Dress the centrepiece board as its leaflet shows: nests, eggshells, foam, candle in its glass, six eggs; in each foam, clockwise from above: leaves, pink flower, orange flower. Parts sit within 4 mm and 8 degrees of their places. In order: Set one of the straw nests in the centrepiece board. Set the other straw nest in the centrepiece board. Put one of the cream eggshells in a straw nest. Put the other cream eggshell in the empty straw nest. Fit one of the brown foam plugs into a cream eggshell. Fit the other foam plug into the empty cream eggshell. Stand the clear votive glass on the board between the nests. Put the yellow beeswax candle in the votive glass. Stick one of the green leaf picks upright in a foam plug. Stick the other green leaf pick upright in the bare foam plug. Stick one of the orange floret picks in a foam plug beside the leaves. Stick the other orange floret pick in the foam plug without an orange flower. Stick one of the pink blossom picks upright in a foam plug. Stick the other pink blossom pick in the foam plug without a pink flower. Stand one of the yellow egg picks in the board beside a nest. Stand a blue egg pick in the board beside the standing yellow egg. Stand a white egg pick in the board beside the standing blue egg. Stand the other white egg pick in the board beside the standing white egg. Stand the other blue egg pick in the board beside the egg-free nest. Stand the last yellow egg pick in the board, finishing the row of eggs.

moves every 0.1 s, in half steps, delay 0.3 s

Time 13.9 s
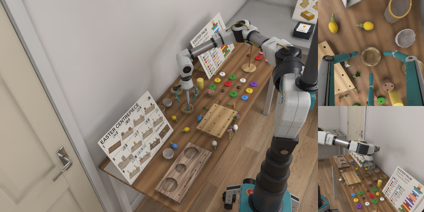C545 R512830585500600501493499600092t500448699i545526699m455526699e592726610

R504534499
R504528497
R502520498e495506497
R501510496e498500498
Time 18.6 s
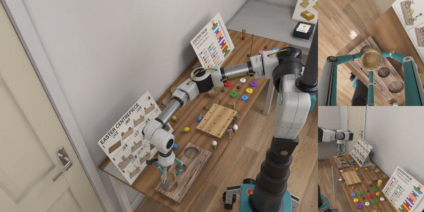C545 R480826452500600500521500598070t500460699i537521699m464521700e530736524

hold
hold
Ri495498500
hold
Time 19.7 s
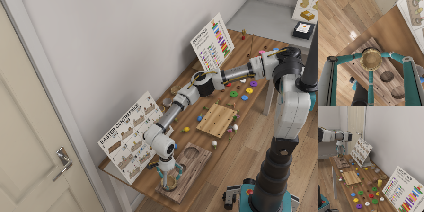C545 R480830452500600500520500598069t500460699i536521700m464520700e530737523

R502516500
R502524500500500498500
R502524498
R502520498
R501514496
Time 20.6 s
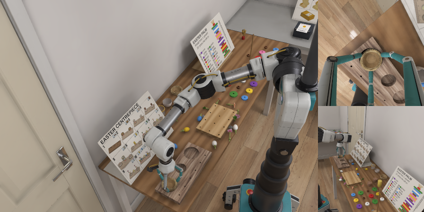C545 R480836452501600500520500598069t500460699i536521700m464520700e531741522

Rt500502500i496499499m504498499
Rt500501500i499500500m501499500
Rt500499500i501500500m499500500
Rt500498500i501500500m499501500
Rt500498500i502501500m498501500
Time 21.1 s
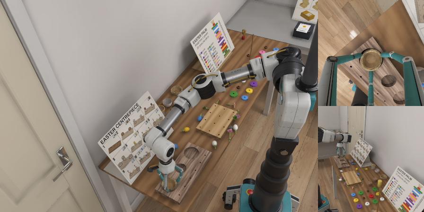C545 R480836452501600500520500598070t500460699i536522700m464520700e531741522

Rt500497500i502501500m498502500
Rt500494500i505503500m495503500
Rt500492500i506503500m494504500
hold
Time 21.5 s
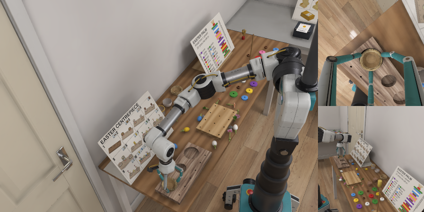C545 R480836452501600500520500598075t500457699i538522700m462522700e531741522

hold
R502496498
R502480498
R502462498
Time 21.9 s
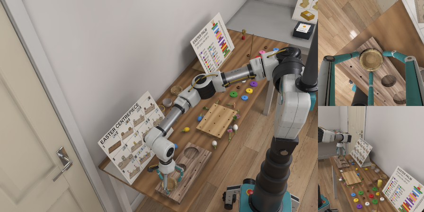C545 R480836452501600500520500598088t500450699i544525700m456525700e531741522

R500450500
R502450500
R502464498
hold
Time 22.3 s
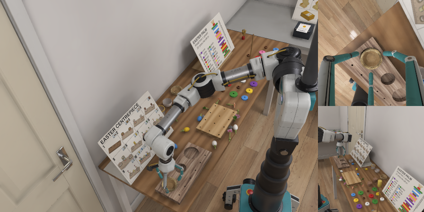C545 R480829452500600500520500598088t500450699i544525700m456525700e530738523

hold
hold
hold
hold
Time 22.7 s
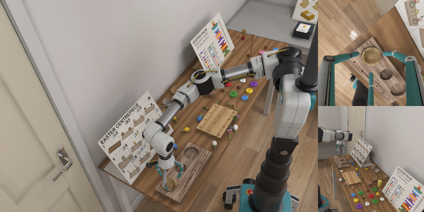C545 R480826452501600500520500598088t500450699i544525700m456525700e529736524

hold
R506482501t500497500i502501500m498501500
R514462508
R538442522500498502500t500498500
R564436540500494500500
R579438569500490500500
R580446596500488500500
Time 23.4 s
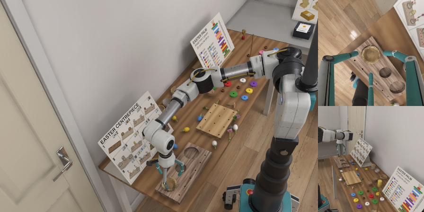C545 R482821453500600500520500598092t500448699i545526700m455526700e529733528

R566458618502488500500
R553472631502486500500
R539482639502484498500
R533488640502482498500
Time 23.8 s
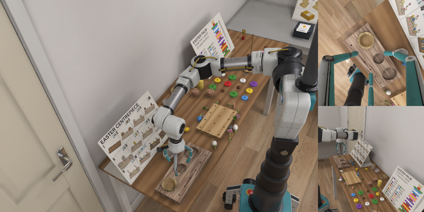C545 R496811472498600500512500599092t500448699i545526700m455526700e532727550

R527490641502482500500
R525492640502480500500
R521494643504480499500
R519496643504480499500
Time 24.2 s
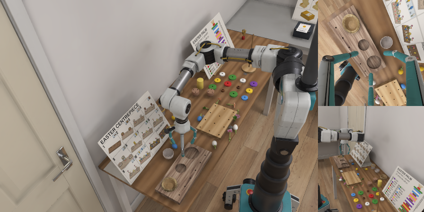C545 R502809497498600500501500600092t500448699i545526700m455526700e543724572

R517496641504480499500e584480587
R517496641502478502500
R515498642502478502500
R515500642502478502500
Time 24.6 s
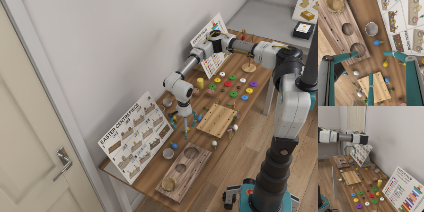C545 R505808524498600501489499599092t500448699i545526700m455526700e558722590

R513500642502478500500
R510500640504478499500
R509502641504478501500
R507504641504478501500
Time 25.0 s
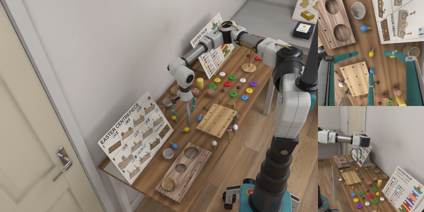C545 R507809550497600501475498597092t500448699i545526700m455526700e575719603

R503506644502480502500e568490529
R501508644502480500500e559496522
R495510643502480502500e546496516
R490514642504482501500
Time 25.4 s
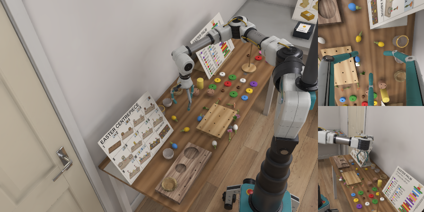C545 R508810572496600502464496593092t500448699i545526700m455526700e589719609

R482518641504484501500
R475524636504484501500
R467534634502486502500
R462542629502486502500
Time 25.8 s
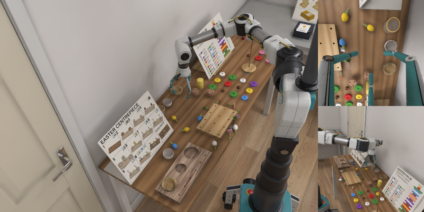C545 R506813599496600503454495588092t500448699i545526700m455526700e595718612

R463548612502488502500
R469554589
R481554554504496501500
R492548524
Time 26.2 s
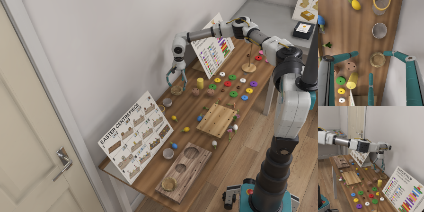C545 R499821624495600503446495584092t500448699i545526700m455526700e589723609

R499530504502498502500
hold
R502500498
hold
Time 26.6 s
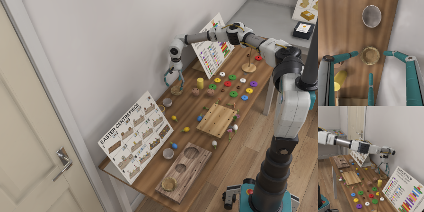C545 R497829630495600504445494583092t500448699i545526700m455526700e584728606

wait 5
R501494496
hold
hold
hold
R503510495502500500500
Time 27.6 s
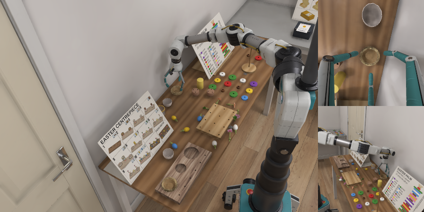C545 R497830630495600504444494583092t500448699i545526700m455526700e584728606

R503522495
R503534495
R502534498
R502530498
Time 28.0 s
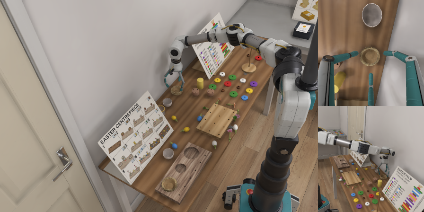C545 R497832629495600504444493583092t500448699i545526700m455526700e584729606

R502520498
hold
hold
hold
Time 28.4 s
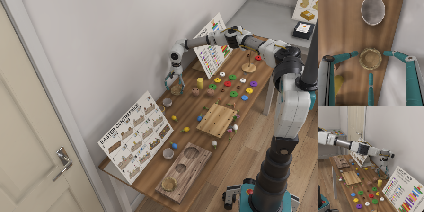C545 R497838629495600504444494583092t500448699i545526700m455526700e582732605

Rt500503500i498499500m502499500
Rt500505500i496498500m504498500
Rt500505500
Rt500505500i496498500m504498500
Rt500505500i496498500m504497500
Rt500505500i496498500m504497500
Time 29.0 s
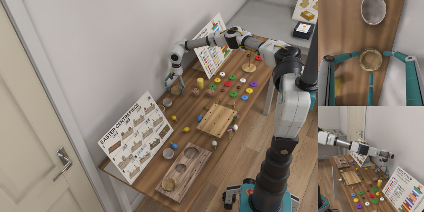C545 R497838629495600504444493583086t500451699i543525700m457525700e582732605

Rt500505500i496497500m504497500
Rt500505500i496497500m505498500
Rt500505500i496497500m505498500
Rt500501500i499499500m501499500
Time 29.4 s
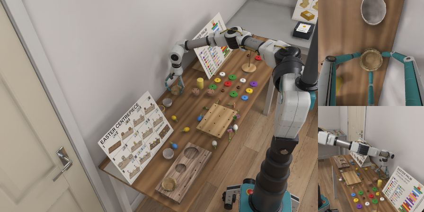C545 R497838629495600504444493583074t500458699i538522700m462521700e582732605

Rt500504499i494497499m505496499
hold
R501494496t500505499i493497499m506496499
R501480496
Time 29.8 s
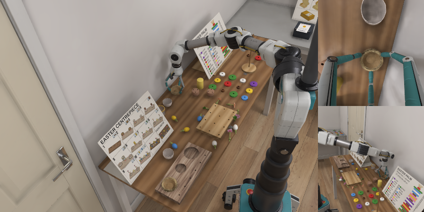C545 R497838630495600504444493583071t500459699i537521700m463521700e582732605

R503462493
R504440479i495496499
R507424458500502500500
R510412427500506500500
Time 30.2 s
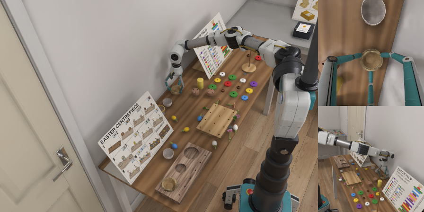C545 R497835629495600504444493583070t500460699i536521700m464521700e583731605

R512414396500510498500e521454515
R514428372500514498500
R518448359498514498500
R518466351498516498500
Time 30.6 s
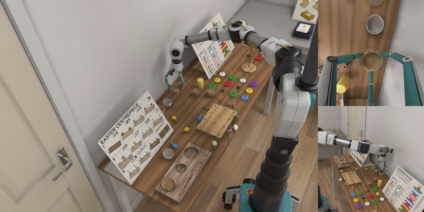C545 R498822618494600505447493584069t500460699i536521699m464520700e588723609

R518478349498518498500
R516484347498520498500
R516488347498520498500
R518492349498520498500e456498481
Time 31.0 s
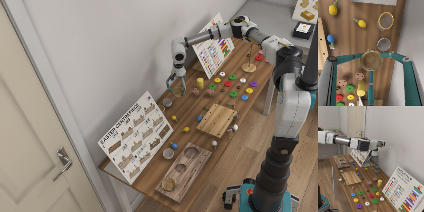C545 R501814590496600505457494590069t500460699i536520699m464520700e588720609

R518494349498520498500
R518498349498520498500
R518498349498520498500
R518500349498520498500
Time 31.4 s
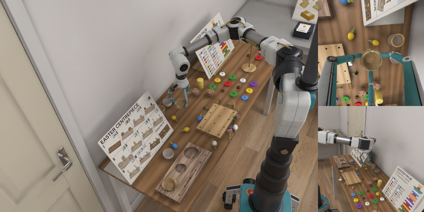C545 R504813566497600505467494594069t500461699i536520699m464520700e581719606

R516502347498520498500
R518506347498518498500
R518510347498516498500
R518518351498516500500
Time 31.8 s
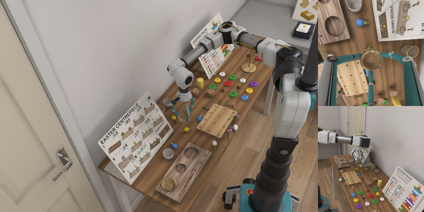C545 R507814539498600504479496598068t500461699i536520699m464520700e568721598

R517528355500514500500e425526420
R516544371500512500500
R512556396500508500500
R509560435498506500500
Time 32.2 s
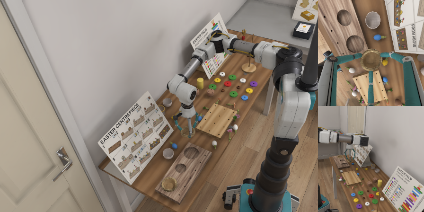C545 R510818509499600504489496599068t500461699i535520699m464520699e553726585

R505552469
R503532491
R502514500500500502500
R502502500
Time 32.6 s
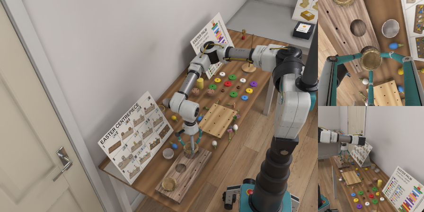C545 R511828498500600503493497600068t500461699i535520699m464520699e546733574

hold
hold
hold
hold
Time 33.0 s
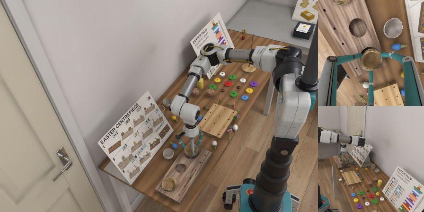C545 R511829498499600503493496600067t500461699i535520699m465520699e547734574

hold
Ri495498500m505498499
hold
R500500498
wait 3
R504506497
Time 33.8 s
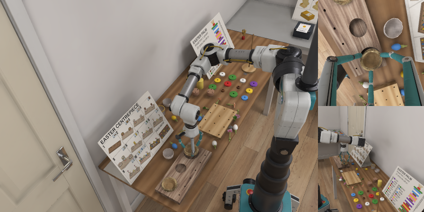C545 R511829498499600503493496600067t500461699i535520700m465520699e546734574

R504516497
R504524497
R502526498
R502522498
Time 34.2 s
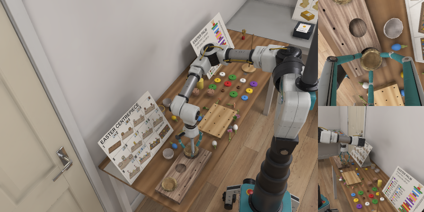C545 R511831498499600503493496600067t500462699i535520700m465520699e547734574

R502516498500500500500
hold
hold
hold
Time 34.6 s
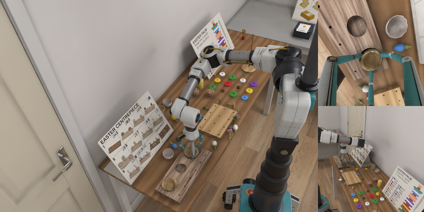C545 R511835498499600503493497600067t500462699i535520700m465520699e547737573

Rt500502500i496499499m504498499
Rt500501500i499500500m501499500
Rt500499500i501500500m499500500
Rt500499500i501501500m499501500
Rt500498500i502501500m498501500
Rt500497500i502501500m498501500
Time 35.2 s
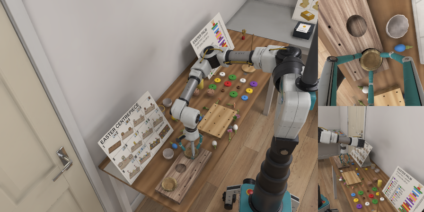C545 R511835498499600503493497600069t500461699i536521700m464520699e547737573

Rt500494500i505503500m495503500
Rt500491500i507504500m493504500
Rm495503500
Ri503502500
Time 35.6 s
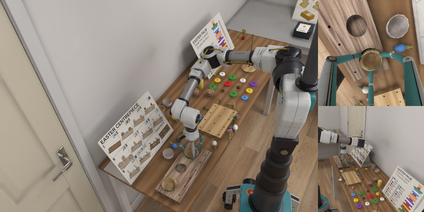C545 R511835498499600503493497600073t500458699i537521700m462521699e547737573

R500496498
R500480498
R500462498
R502448498
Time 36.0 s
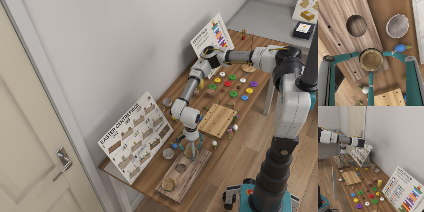C545 R511835498499600503493497600087t500450699i544525700m457525699e547737573

R502450498
R502466498
R502484498
hold
